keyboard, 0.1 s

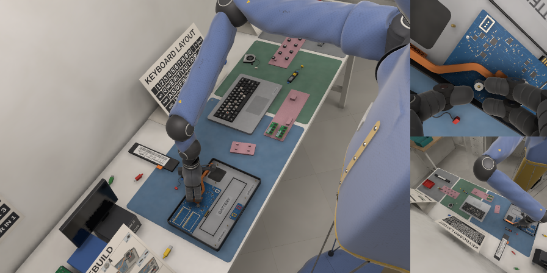R -217 1213 738, -10 99 -2, 3 -1 -100, 12, tips 0 -18 159, 15 16 160, -15 16 160. Base. Camera 1239, -11 77 63, 99 14 0

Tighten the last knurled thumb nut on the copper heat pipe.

> s1 i1 q11 l1
